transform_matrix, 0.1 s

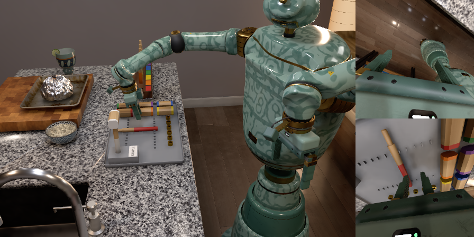R 502 -336 68, -22 3 -98, -31 -95 4, 30. L 297 402 273, 0 0 -100, 0 -100 0, 110. Base. Camera 776 963 837, -28 -81 -52, -94 34 -2
right matrix: 0.927 -0.307 -0.217 0.502 -0.309 -0.951 0.027 -0.336 -0.214 0.042 -0.976 0.068; gripper: 0.030
left matrix: 1.000 0.000 -0.002 0.297 0.000 -1.000 0.001 0.402 -0.002 -0.001 -1.000 0.273; gripper: 0.110
base: 0.000 0.000 0.000

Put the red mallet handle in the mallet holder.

right matrix: 0.909 -0.278 -0.312 0.507 -0.266 -0.961 0.080 -0.311 -0.322 0.010 -0.947 0.060
left matrix: 1.000 0.000 -0.003 0.297 0.000 -1.000 0.000 0.402 -0.003 0.000 -1.000 0.273
